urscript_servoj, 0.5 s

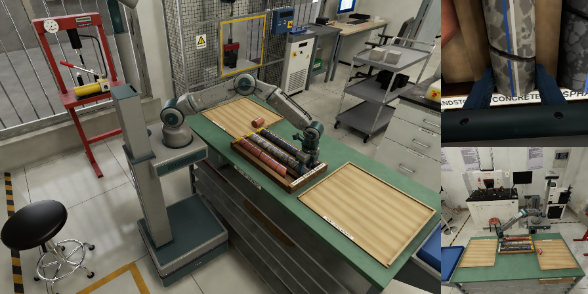R joints 36 60 -27 66 27 60 21, 482 -498 50, 1 1 -100, 100 7 1, 49. Torso joints 559. Base. Camera -337 -1059 886, 42 68 -60, 84 -54 -1
servoj([0.6318, 1.0468, -0.4684, 1.1534, 0.4783, 1.0463, 0.3691])
rq_move(141)
set_torso([0.559])
set_base([0.000, 0.000, 0.0000])

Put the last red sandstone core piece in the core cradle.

servoj([0.6321, 1.0439, -0.4692, 1.1503, 0.4764, 1.0524, 0.3707])
rq_move(116)
set_base([0.000, 0.000, 0.0002])
